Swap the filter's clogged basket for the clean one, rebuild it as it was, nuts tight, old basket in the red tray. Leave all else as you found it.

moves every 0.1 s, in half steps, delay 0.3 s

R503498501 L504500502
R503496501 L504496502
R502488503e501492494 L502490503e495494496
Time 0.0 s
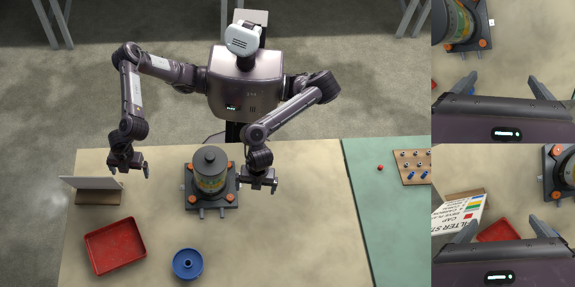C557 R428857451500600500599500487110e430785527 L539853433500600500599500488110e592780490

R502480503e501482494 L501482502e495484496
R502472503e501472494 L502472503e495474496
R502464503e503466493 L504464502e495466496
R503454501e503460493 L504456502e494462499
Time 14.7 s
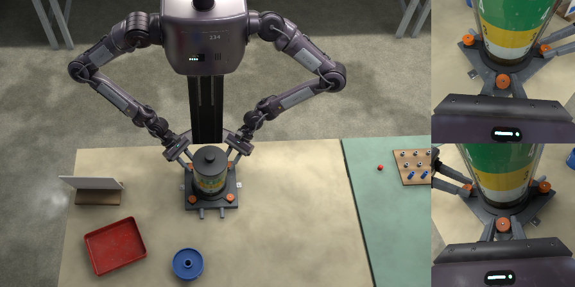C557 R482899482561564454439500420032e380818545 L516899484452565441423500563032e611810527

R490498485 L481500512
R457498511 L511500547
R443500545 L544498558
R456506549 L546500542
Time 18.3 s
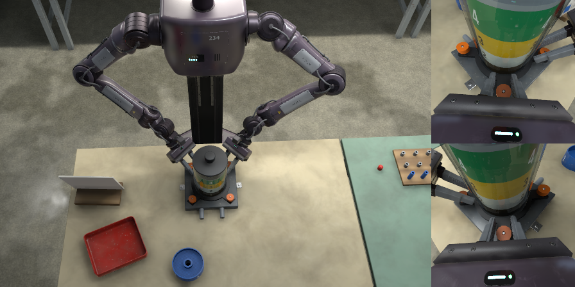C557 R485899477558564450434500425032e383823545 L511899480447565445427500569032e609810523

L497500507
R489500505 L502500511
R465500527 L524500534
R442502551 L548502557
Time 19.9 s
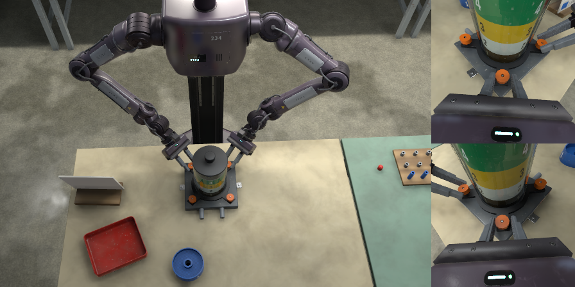C557 R479899484558564450434501425032e379818548 L518899487448564444427500569032e613807526

R540498458 L459500465
R503498475 L477498505e484514486
R461498513 L513498546e507498512
R441498545 L542498559
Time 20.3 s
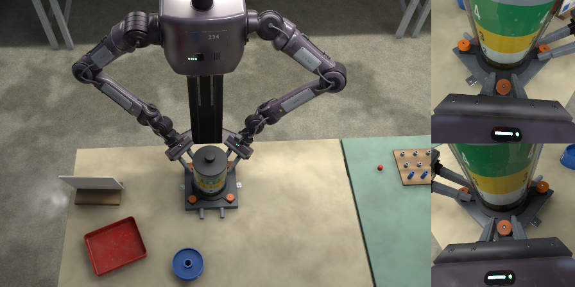C557 R485899480558564449434500425032e382822548 L513899480447565445428500569032e611807524

R457500544 L542500540
R495500527 L523500499
R537500491 L486500459
R558500461 L458500444
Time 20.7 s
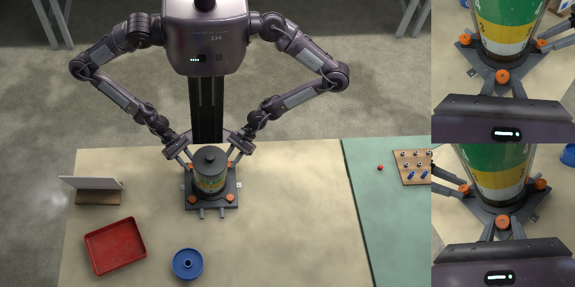C557 R479899485558564450434500425032e378817549 L519899488448564444427500569032e614806527

R541498460 L459498465
R504498476 L479498504
R463498512 L513498544
R440498543 L542498559
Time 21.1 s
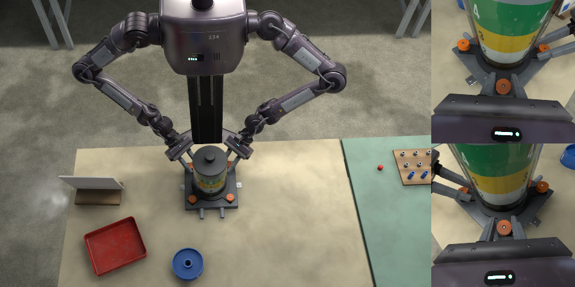C557 R485899479558564450434500425032e383823547 L512899480447565445428500569032e610808522

R457498544 L540498541
R495500527 L522498501
R537502491 L489500460e489498476
R559500458 L459502443e472514456
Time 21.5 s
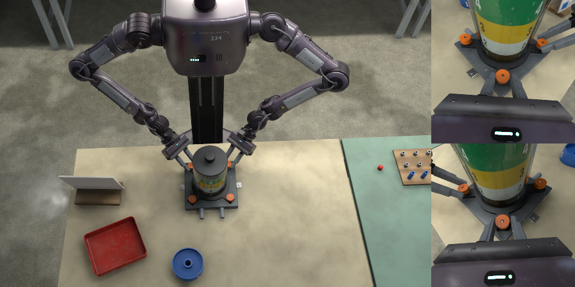C557 R479899485558564450434500425032e378817549 L518899488447564444427500569032e614806528

R541498460 L457500466
R499498477 L479498504
R459498514 L513498546
R441500545 L542498559
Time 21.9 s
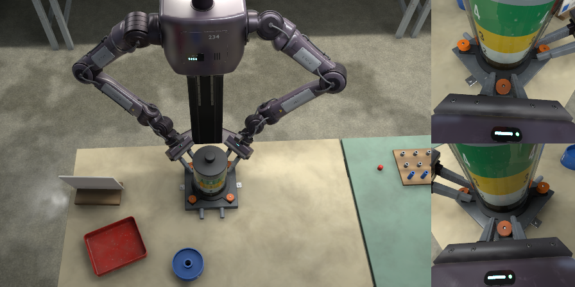C557 R485899480558564449434500425032e383822548 L513899480447564445428500569032e611807523

R458502543 L541500538
R500500526 L521500496
R539500490 L487500456
R557500459 L458500444
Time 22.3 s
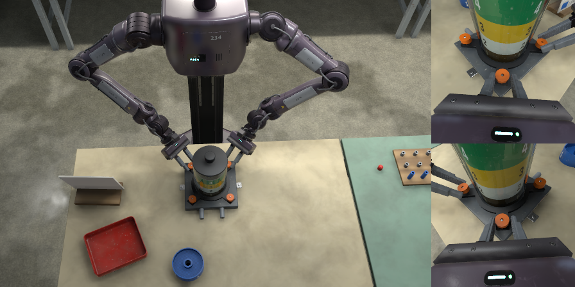C557 R479899484558564450434500425032e379818548 L518899488448565444427500568032e613807526

R539500461 L458500467
R504498476 L478498502
R478496507 L507496529
R473494532 L530494528
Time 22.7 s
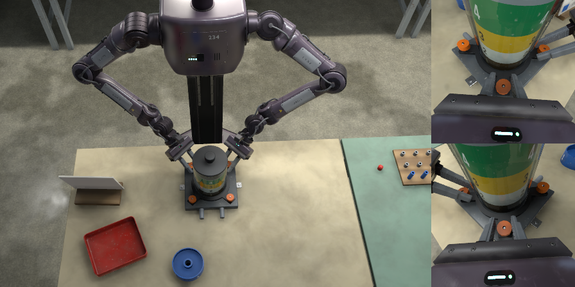C557 R485899480558564449434500425032e383822548 L513899480447564445428500569032e611807523

R477496527 L524496520
hold
hold
R500500500
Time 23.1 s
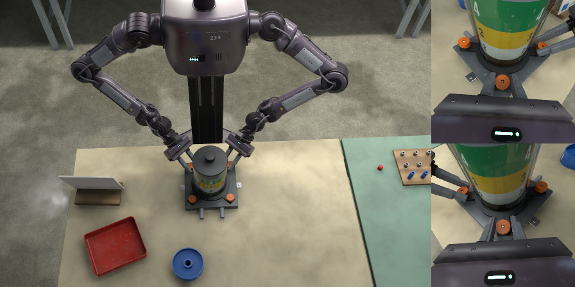C557 R482898482558564450434500425032e380819548 L516898485448565445427500569032e612807525

hold
R500498504500500500468 L499498503500500500468
hold
hold
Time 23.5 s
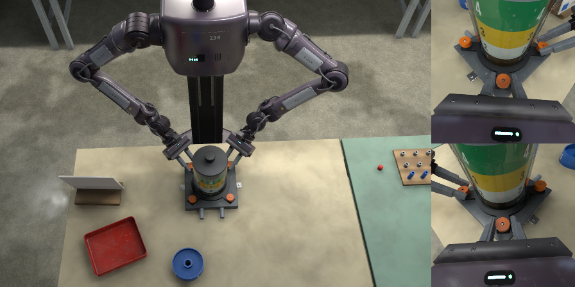C557 R481898482558564450434500425032e380819548 L516898484448565445427500569032e612807525

hold
hold
hold
R499496503 L501496502
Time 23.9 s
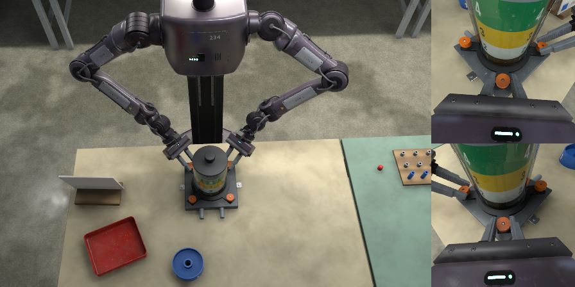C557 R482898482558564450434500425027e380819548 L516898484448565445427500569029e612807525

R499490503 L501490502
R498490501 L499488503
R501494502
hold
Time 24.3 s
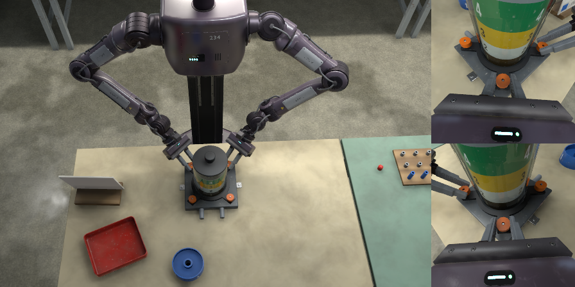C557 R482898482558564450434500425027e380819548 L516898484447565445427500569028e612807525

hold
hold
R498474501 L499476503e506486498
R491456501500498500500 L500456512e515474505
R462480503500490500500 L501478542500502500500
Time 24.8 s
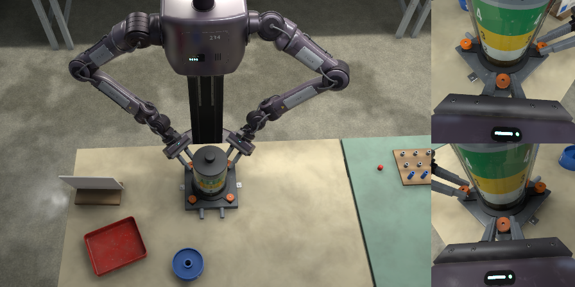C557 R482897482558564450434500425027e380819548 L516897484448565445427500569028e613806526

R432516505500482500500 L502518574500504500500
R423544506500478500500 L500544583498504501500
R432556505500480500500 L498556572
R457560503500488500500 L499560548500502500500
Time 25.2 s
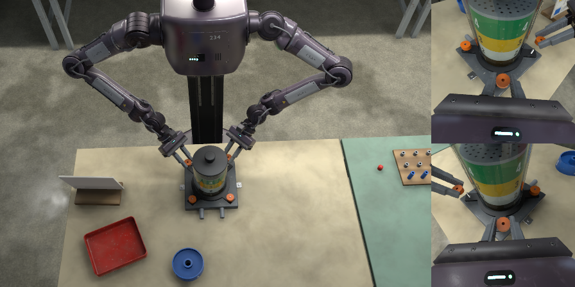C557 R476892482560564453438500422027e376813547 L516892490447565446428500569028e615803527

R482554502 L501554521
R498532501 L502532506
R500510500 L500510504
hold
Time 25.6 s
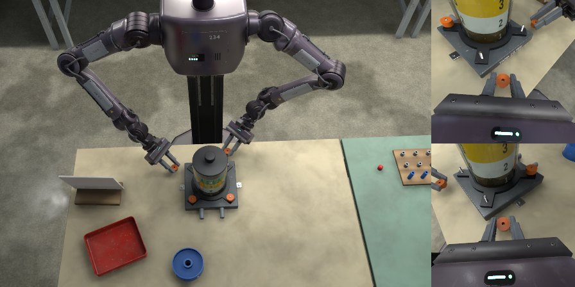C557 R464905483566564460448501415027e373808545 L516904503446565446430500571028e611811530

L501500502
R499500503500498500517 L501500502500500500516
hold
hold
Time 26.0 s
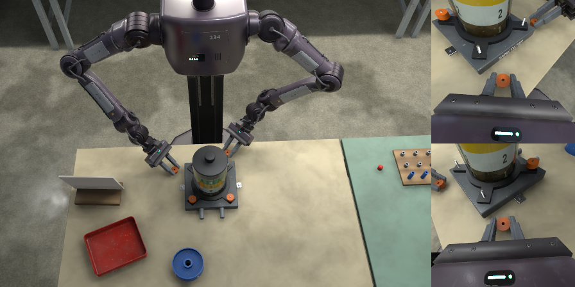C557 R464907483565564460448500415027e374811545 L516907503446565446430500571028e610814530

hold
hold
hold
R499496503 L502496503
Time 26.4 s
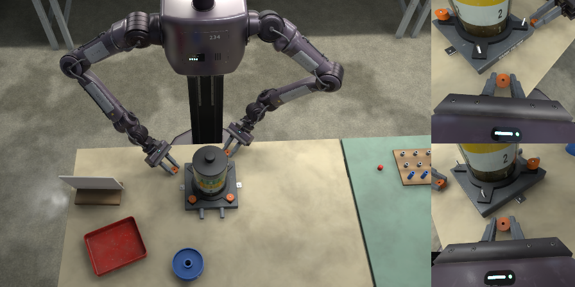C557 R464907483566564461448500414031e374811544 L516907503446565446430500571034e610814530

R488478510 L512478511
R477460512 L522458519500502500500e532466527
R480444498500498500500 L528446506499510498500
R492440477500496500500 L525446484500520500500
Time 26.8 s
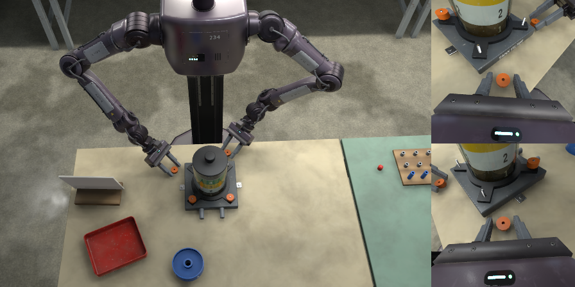C557 R463907483566564461448501414044e374810545 L516907504446565446430500571044e610814531

R515454445500494500500 L517462452498528501500
R535474424500492500500 L506482430498532501500
R543480414500490500500 L503490422500536500500
R544480416500490500500 L501488423502536499500
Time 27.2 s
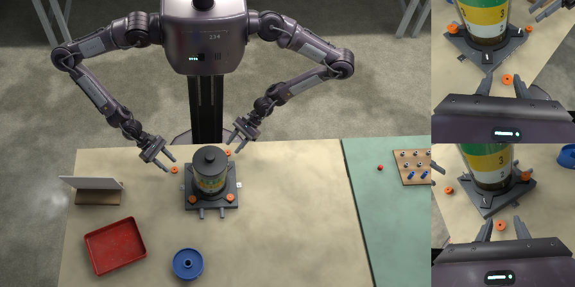C557 R461894479567564462451501413044e370802542 L522895501439564454440500580044e619799535

R544478420500490500500 L502488425502534499500
R542480424500492500500 L503488427500534500500
R533484439498494501500 L503488427500536500500
R523488457498496501500 L502488425500536500500
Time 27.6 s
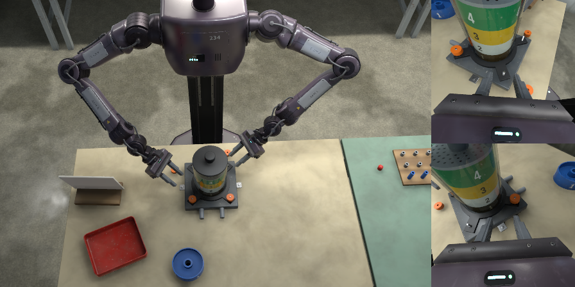C557 R471890459570564468457501410044e377812532 L522893483429565471463500593044e619793527

R510494479500498500500 L504488424500534500500e461492427
L503488427500534500500e454490423
L503488427500534500500
L505488429500534500500
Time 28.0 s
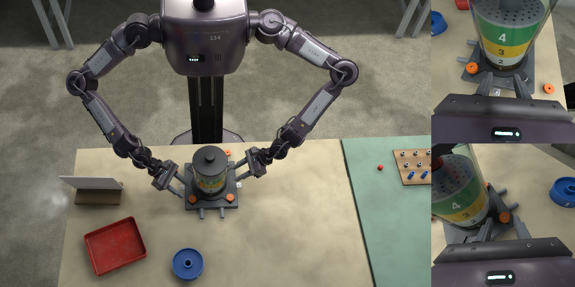C557 R476888449570564470460500408044e382816526 L523891468424564489485500599044e615792518

L504490439499528498500
L503492456499520498500
L502494477500512500500
hold
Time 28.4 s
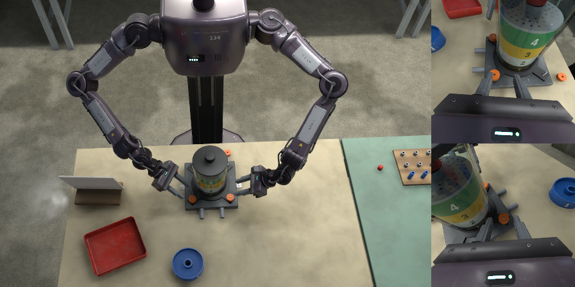C557 R476888449570564470460500408044e382816525 L525888452424564508511500599044e604790502

L500500504
hold
hold
hold
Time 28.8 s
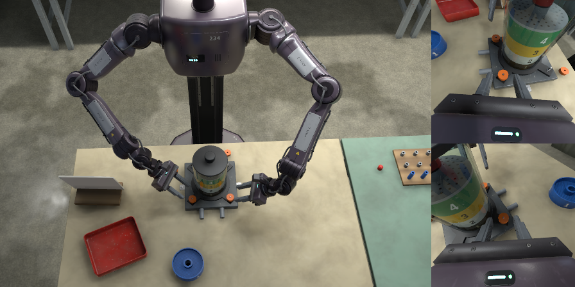C557 R476888449570564470460500408044e382816525 L525888447425564514518500598044e597789495

R510510496 L490512504
R519524493 L480524506
R525530491 L475530506
R524530489 L475532506
R521528492 L477528508
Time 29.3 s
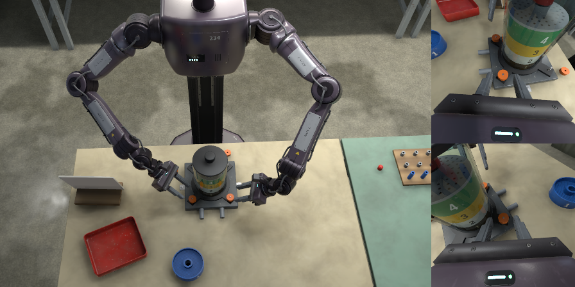C557 R477889449570564470460500408044e383817525 L524889448425564514518500598044e597790495

R517522494 L481522507
R512516497 L486516504
R507512500 L490512504
R506506501 L497506502
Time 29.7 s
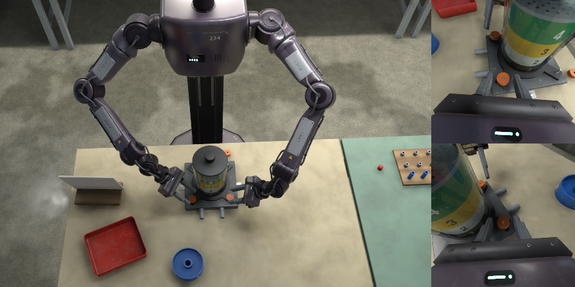C557 R482896446570564470460501408044e389822522 L519896449425564514518500598044e593795494

R501502502
hold
R499498503500500500460 L499498503500500500460
R499498503500500500460 L499498503500500500460
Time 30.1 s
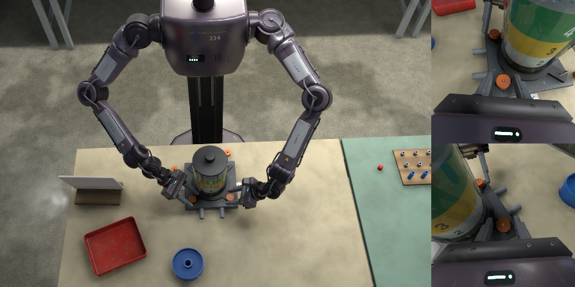C557 R484899446570564470460501408044e391824521 L516899449425564514518500598044e590797493

R501498502500500500460 L501498502500500500460
hold
R501498502498500501463
L499498503499500498470
R499498503500496500500 L500498500499496498500
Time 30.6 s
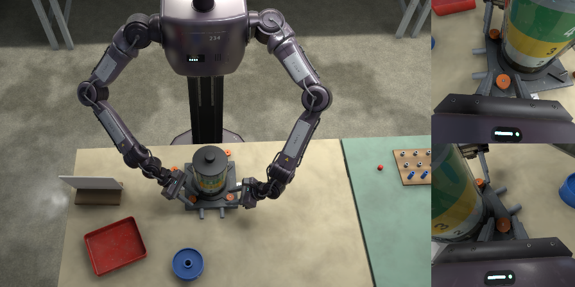C557 R484899446570564470460501408030e391824521 L516899449425564514518500598037e590797493

R499498503500484500500 L500498500498482501500
R500498504498470501500 L499498498498468501500
R500498504498462501500 L501498497500462500500
R500500504498462501500 L501498497500462500500
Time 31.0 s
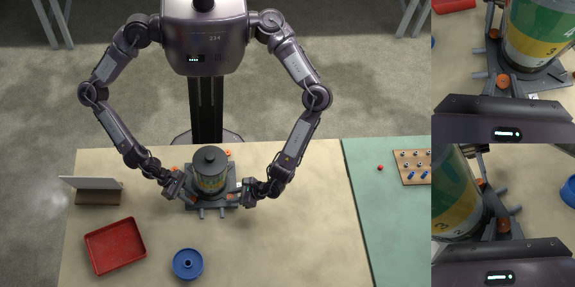C557 R484899446571564472463501407027e391824520 L517899449425565512516500599028e591797493

R500500504500462500500 L501498497500462500500
R500500504498464501510 L501498497498464501510
R499500503498478501505 L500498500498478501504
L500498500
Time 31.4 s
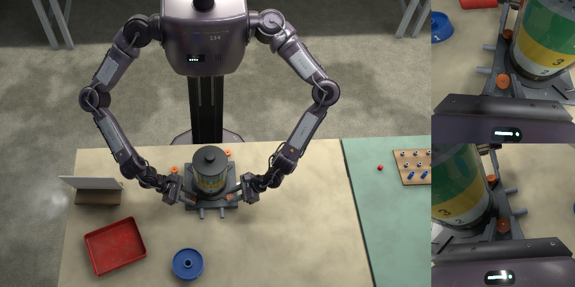C557 R484899446576564493490501401027e395821511 L517899448424565491487500599028e599800501

hold
hold
hold
R499498503500504500500 L500498504500500500500
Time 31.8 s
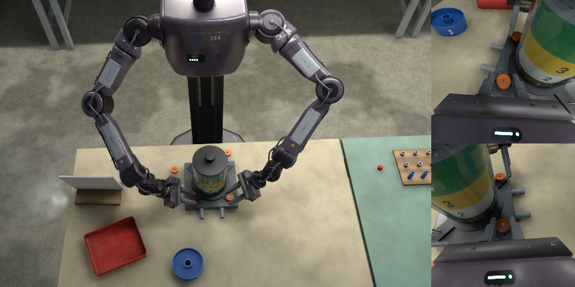C557 R484899447577564503504500400032e399819504 L517899448426564480474500597032e603801506

R501498502500514500500 L499498503500492500500
R500498500500526500500e486518537 L501500502500484500500
R500498500500532500500 L501500502500486500500
R500498500500532500500 L497498499
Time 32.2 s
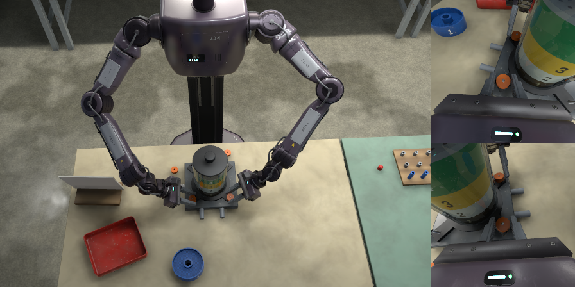C557 R484899447577564501501500400032e398819504 L517899448426564480473500596032e603801506

R517498501499532498500 L486498485500490500500
R529500498500530500500 L478500476500482500500
R521498489500518500500 L480498494
R500498481 L491498515499494498500
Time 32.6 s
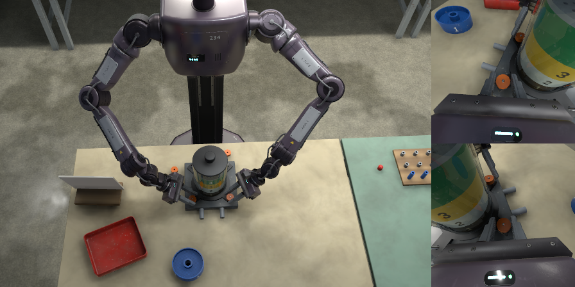C557 R485899446575564483478500402032e394822513 L516899447428564473465500594032e604802508

R462498493 L523500533
R436500515 L555500534
R447500524 L551502520
R486500523 L521500492
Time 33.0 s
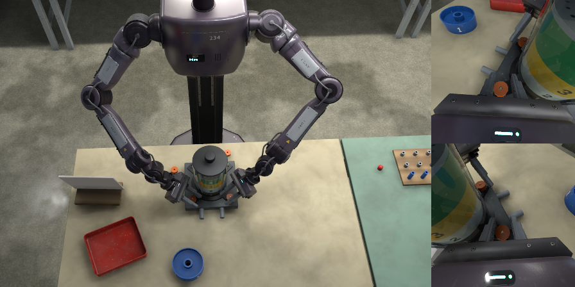C557 R486899444573564476468501405033e394824517 L515898447431564467457501591033e605803510

R536500508 L477498467
R561502488 L446500468
R551504480 L453500485
R513504480 L481498512
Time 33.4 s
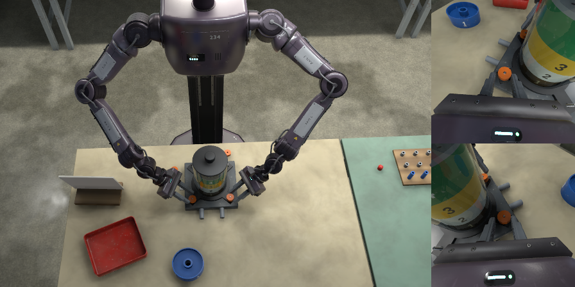C557 R482898447572564474466499406033e390823520 L519899448431565469458499591033e606803511

R465498496 L524500537
R434496516 L554498537
R446496523 L548500519
R486498523 L518500491
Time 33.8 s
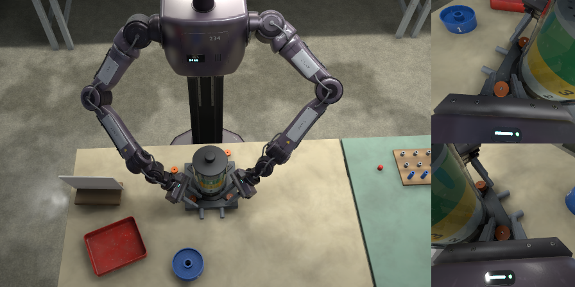C557 R488899444573564476468501405033e395825516 L513899447431565468458500591033e603804509

R536500508 L476498466
R564502488 L446500468
R551500480e539522475 L453498485
R512500481 L481498512
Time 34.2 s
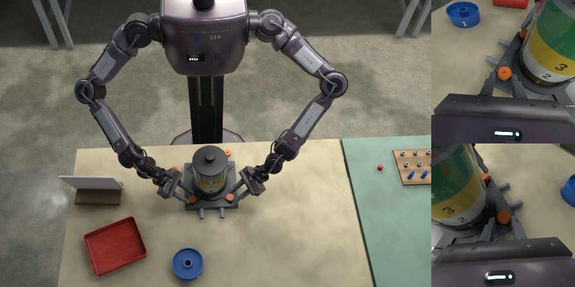C557 R480899448572564474466500406033e389822521 L520899449431565469458499591033e608802513

R464498495 L524500537
R436496515 L556498536
R447496524 L548502519
R486498523 L518500491e496494490
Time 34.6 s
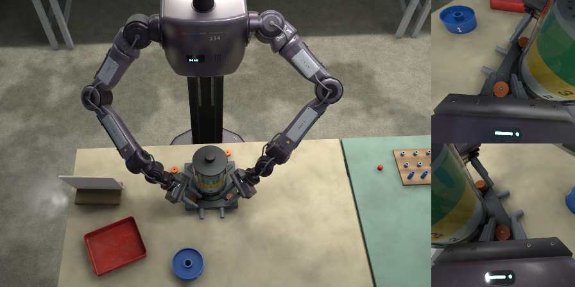C557 R487899444573564476468501405033e395825517 L513899447431565468458500591033e603805509

R536500508 L476498466e475502468
R564500488 L445500466
R551500480 L455500486
R512500481 L484496512
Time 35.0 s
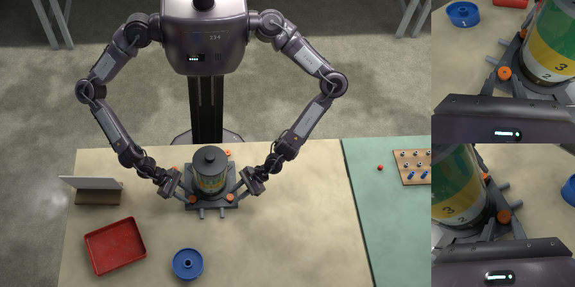C557 R480899448572564474466500406033e389822521 L520899449431565469458499591033e608802512

R464498495 L523496533
R436496515 L553498535
R446496523 L545502519
R486498523 L518502491
